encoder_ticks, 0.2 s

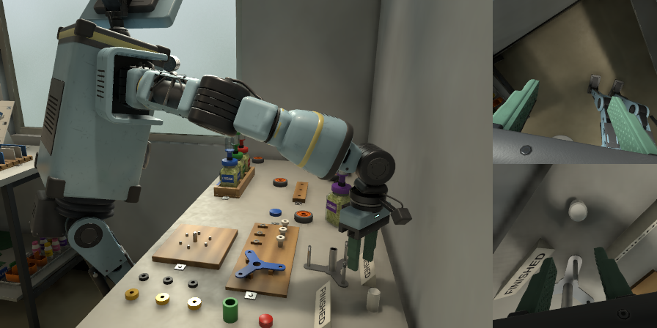R joints 99 88 -107 60 -77 68 -127, 306 -755 88, 0 1 -100, -99 -11 0, 44. L joints 105 77 -80 117 94 -97 41, 392 393 255, 1 0 -100, 1 -100 1, 80. Torso joints 477. Base. Camera -266 -1178 494, 54 80 -28, 83 -56 0
3169,3052,833,2732,1174,2827,604,44,3244,2923,1139,3383,3113,942,2517,80,477,0,0,2048

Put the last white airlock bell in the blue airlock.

3153,3037,828,2683,1200,2817,576,44,3244,2923,1139,3383,3113,942,2517,80,477,0,0,2048
